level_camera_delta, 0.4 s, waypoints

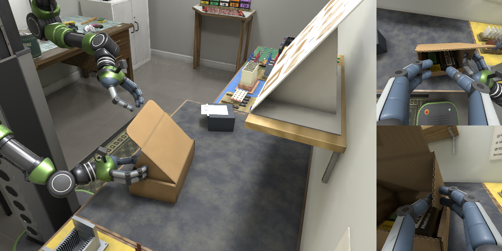R -119 578 605, 100 -5 -6, -6 0 -100, 0, tips 0 -8 144, 12 6 145, -12 6 143. L -169 461 790, 65 65 -39, -47 -6 -88, 26, tips 0 22 145, 12 -21 147, -12 -22 146. Base. Camera 691, 1 57 82, 100 -3 0

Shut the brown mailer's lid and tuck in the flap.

R501501501500499501500t500518489i500484494m500488494 L519465449525486550499t500499500i500500500m500500500 B500500500
